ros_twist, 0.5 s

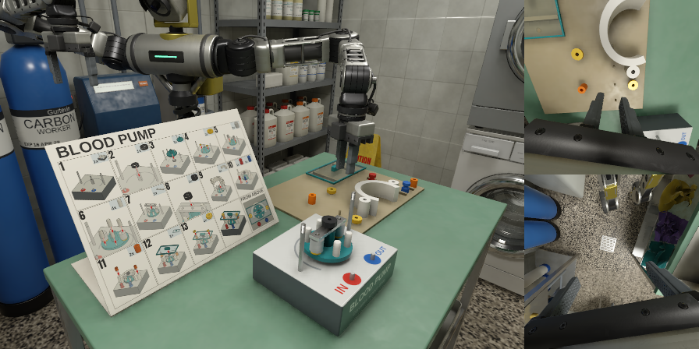R 295 -172 314, 0 0 -100, 0 100 0, 110. L 246 560 137, 0 0 -100, 72 69 0, 27. Base. Camera 1026 580 440, -88 -26 -40, -29 96 1

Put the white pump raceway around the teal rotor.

right_twist: {linear: {x: 0.000, y: 0.000, z: 0.000}, angular: {x: 0.00, y: 0.00, z: 0.00}}
right_gripper: {position: 0.110}
left_twist: {linear: {x: -0.176, y: 0.082, z: -0.070}, angular: {x: 0.00, y: -0.01, z: 0.59}}
left_gripper: {position: 0.027}
cmd_vel: {linear: {x: 0.000, y: 0.000}, angular: {z: 0.000}}
